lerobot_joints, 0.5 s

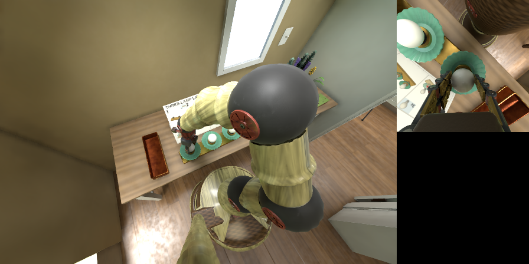R joints -27 -8 39 120 0 28 149, 351 163 133, 1 0 -100, -85 53 -1, 56. Torso joints 248. Base. Camera 38 180 901, 46 -10 -88, -21 -98 0
{"j1.pos": -27.0, "j2.pos": -8.5, "j3.pos": 38.9, "j4.pos": 120.5, "j5.pos": -0.3, "j6.pos": 28.4, "j7.pos": 149.4, "grip.pos": 42, "t1.pos": 248.0, "forward.pos": 0.0, "left.pos": 0.0, "turn_left.pos": 0.0}

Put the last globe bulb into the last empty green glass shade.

{"j1.pos": -27.2, "j2.pos": -8.4, "j3.pos": 38.9, "j4.pos": 120.5, "j5.pos": -0.6, "j6.pos": 28.3, "j7.pos": 166.2, "grip.pos": 50, "t1.pos": 248.0, "forward.pos": 0.0, "left.pos": 0.0, "turn_left.pos": 0.0}
